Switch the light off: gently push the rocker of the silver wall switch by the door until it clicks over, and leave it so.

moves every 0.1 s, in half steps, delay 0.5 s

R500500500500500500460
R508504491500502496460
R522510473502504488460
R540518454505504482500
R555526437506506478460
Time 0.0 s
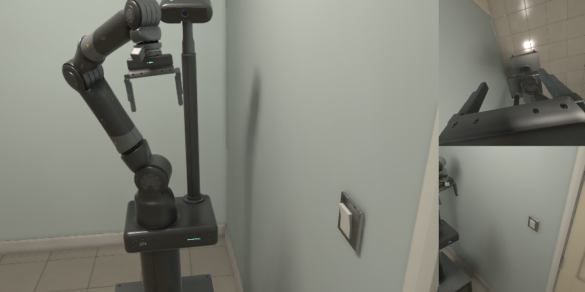C521 R458570503510599491402509484110e389559571

R564532424506506473460
R568534417504506472460
R569534415504508472460
R571534416504508472460
R572532414504508472460e528504435
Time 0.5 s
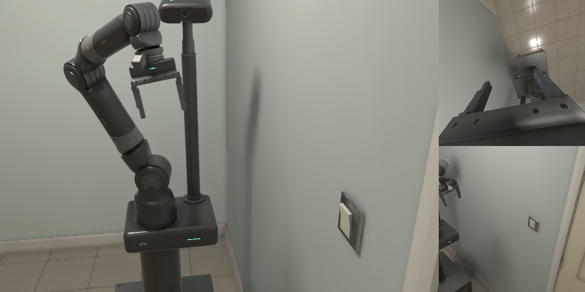C521 R464573495519598493403518487089e391558568

R574532415506508473460
R574534415506508473461
R574534415504506472500
R574532415504506472500
R575532416504508472500
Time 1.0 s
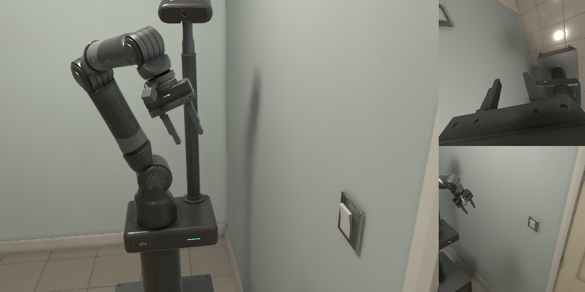C521 R483583474542591496409542495044e401555556

R578532420506508473500e514544411
R578532420507508472500e520548412
R581530422504508472500
R583530423504508472500
R585528429506508473500
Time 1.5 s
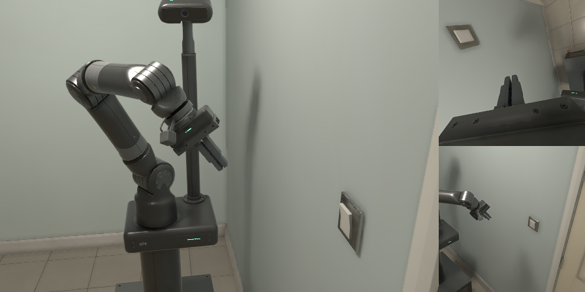C521 R504592449565576498424565504000e405564528

R584526433507508472500
R581518447504508472500
R570514462506508473500e523544456
R553506480505506480500
R537502491502504488500
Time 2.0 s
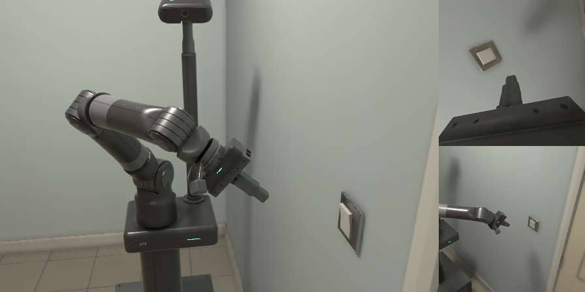C521 R524599431580561497440579512000e411575509

R522498499500502493500
hold
hold
R503500499
R513496494
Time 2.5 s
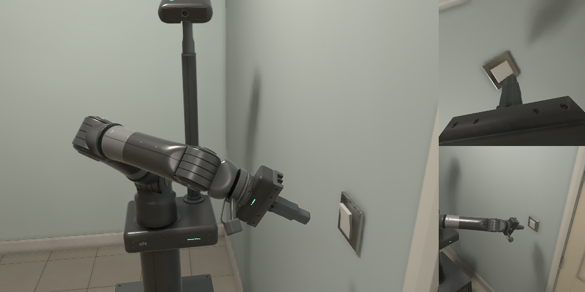C521 R542603420590543495459589520000e418588495

R525492489
R535490488
R536490489
R533492491
R529494494
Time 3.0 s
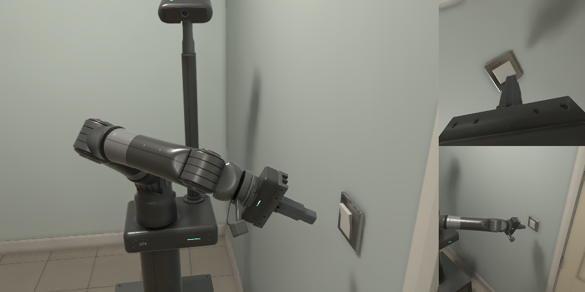C521 R544602420591541494461590520000e420590493

R522496499
R516498500
R512500500
R511500501
R508498502
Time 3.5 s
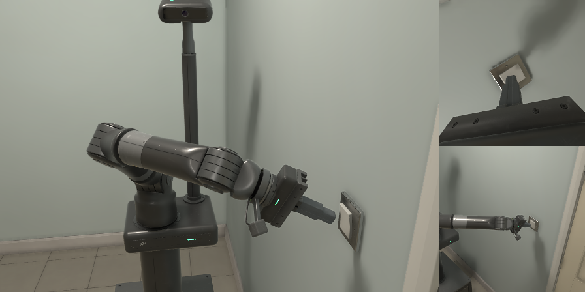C521 R552600417591541495461590520000e428591491

R511498501
R512500502
R514500503
R514500503
hold
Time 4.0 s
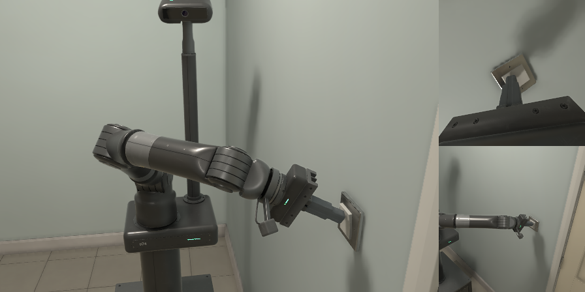C521 R556600417591541495461590520000e432592490

hold
hold
R488498500500500500540
R470496499500500500540
R449492496500500500540e464488511
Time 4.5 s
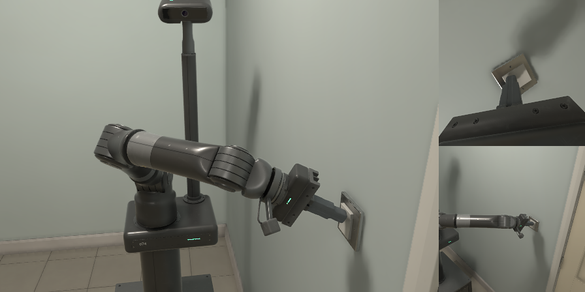C521 R558600417591541495461590520000e433592490

R436490495500500500540
R430488494500500500540
R430490494500500500540
R437490496500500500540
R447492495500500500540
R463496497500500500540
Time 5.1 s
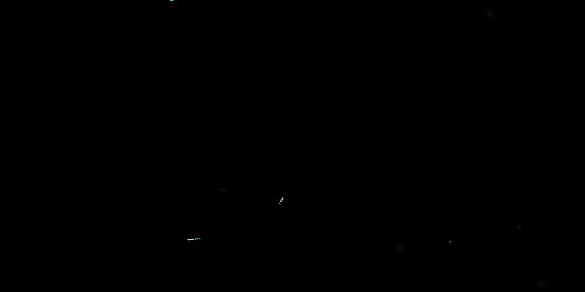C521 R552599417591541494461590520005e429591491

R473496498500500500540
R487496499500500500540
R496498500502500501540
R500500500500500500532
Re503496502
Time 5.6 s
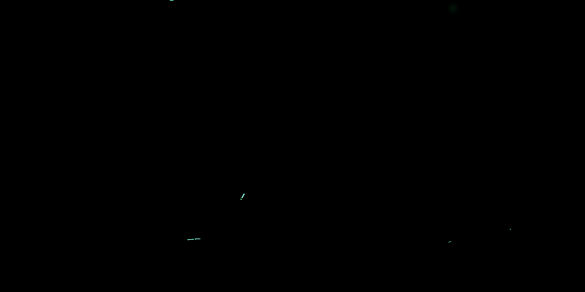C521 R535597416591541494461590520050e417590494

hold
hold
hold
hold
hold
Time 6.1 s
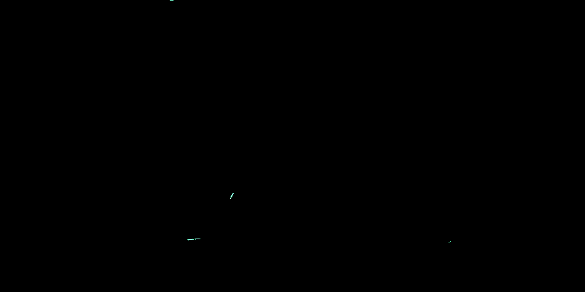C521 R531596415591541494461590520095e414589495

hold
hold
hold
hold
hold
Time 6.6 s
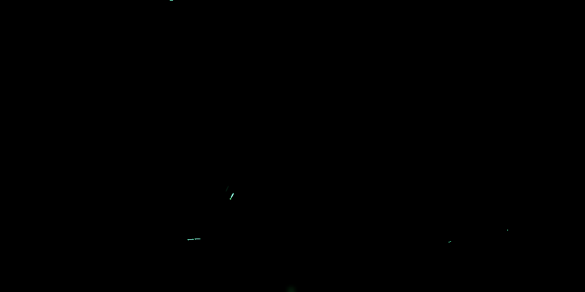C521 R531596415591541494461590520109e415589495

hold
hold
hold
hold
hold
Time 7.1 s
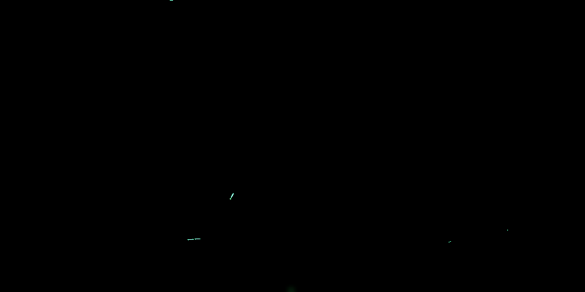C521 R531596415591541494461590520109e415589495

done
